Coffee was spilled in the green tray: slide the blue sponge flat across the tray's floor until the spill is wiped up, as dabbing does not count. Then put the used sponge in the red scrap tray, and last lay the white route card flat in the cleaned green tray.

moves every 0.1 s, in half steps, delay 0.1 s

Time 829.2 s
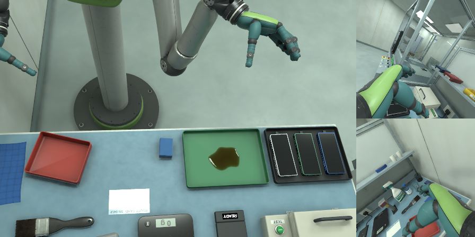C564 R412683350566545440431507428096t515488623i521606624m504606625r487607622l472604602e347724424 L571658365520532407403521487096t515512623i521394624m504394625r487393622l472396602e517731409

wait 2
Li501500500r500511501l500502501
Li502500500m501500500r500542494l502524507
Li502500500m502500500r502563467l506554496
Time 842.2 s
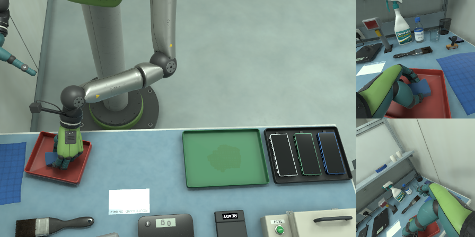C564 R412683350566545440431507428096t515488623i521606624m504606625r487607622l472604602e347724424 L425753327457589487471500596029t515477624i524433625m507432626r490459565l478461558e507730406

Lt500498500i500500501m500500499r500501501l501500501
Lt500503500i500494500m500495500
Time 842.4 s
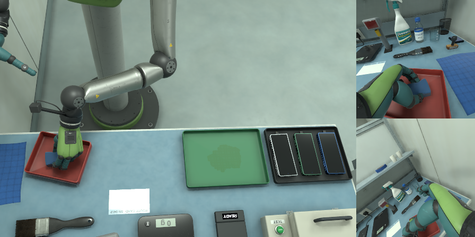C564 R412683350566545440431507428096t515488623i521606624m504606625r487607622l472604602e347724424 L425753327457589487471500596029t515477624i524433625m507432626r490459565l478461558e507730406

Lt500509500i500488500m500489500
Lt500509500i500487499m499488500r500500501
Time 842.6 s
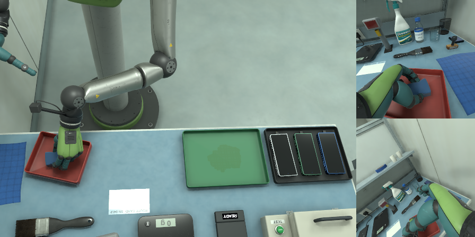C564 R412683350566545440431507428096t515488623i521606624m504606625r487607622l472604602e347724424 L425753327457589487471500596033t515478625i524431626m507430625r490460565l479461559e507730406

Lt499508500
L500500500t500504500
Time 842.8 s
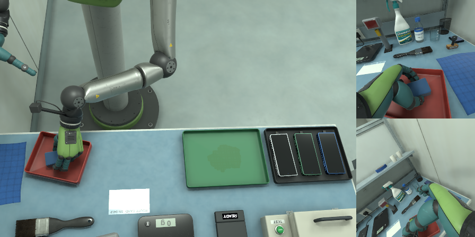C564 R412683350566545440431507428096t515488623i521606624m504606625r487607622l472604602e347724424 L425753327457589487471500596047t515485625i524422626m507422626r490460566l479461559e507730406

Lt500501500i500499500m500499500
hold
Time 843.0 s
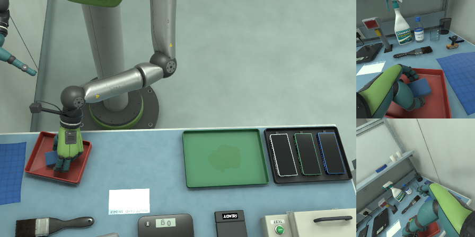C564 R412683350566545440431507428096t515488623i521606624m504606625r487607622l472604602e347724424 L425753327457589487471500596055t515488625i524419625m506419626r490460566l479461559e507730406

hold
hold
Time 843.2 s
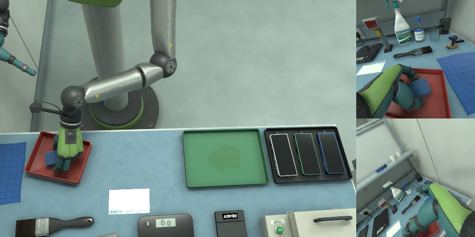C564 R412683350566545440431507428096t515488623i521606624m504606625r487607622l472604602e347724424 L425753327457589487471500596055t515488625i524418625m506419626r490460566l479461559e507730406

L500470500
L503440498
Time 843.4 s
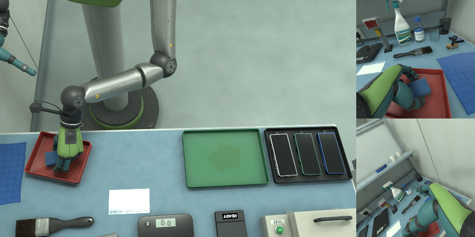C564 R412683350566545440431507428096t515488623i521606624m504606625r487607622l472604602e347724424 L425753327457589487471500596054t515488625i524418625m506419626r490460566l479461559e507730406

L521426492498502497500e513474471
L542432485496506489500e531468470
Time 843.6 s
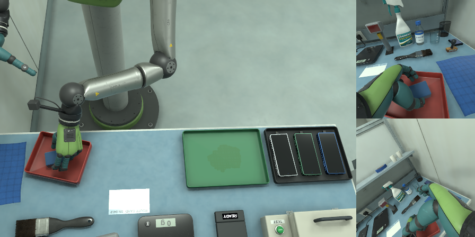C564 R412683350566545440431507428096t515488623i521606624m504606625r487607622l472604602e347724424 L425746326456589487471500596054t515488625i524418625m506419626r490460566l479461559e507729404

L567456475493510483500e548472479
L585484471491512477500e564476491
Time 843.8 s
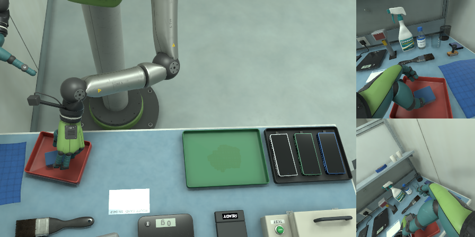C564 R412683350566545440431507428096t515488623i521606624m504606625r487607622l472604602e347724424 L430739325460590486473503596054t515488625i524419625m506419626r490460566l479461559e510726401

L595498468490512476500e571478498
L593498469489512477500e568478502
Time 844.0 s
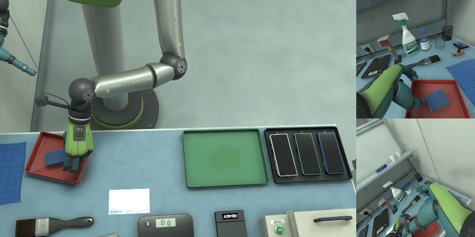C564 R412683350566545440431507428096t515488623i521606624m504606625r487607622l472604602e347724424 L439737322467593484478508597054t515488625i524419625m506419626r490460566l479461559e517723400

L593498469489512477500e568476505
L595498468489512477500e567474507
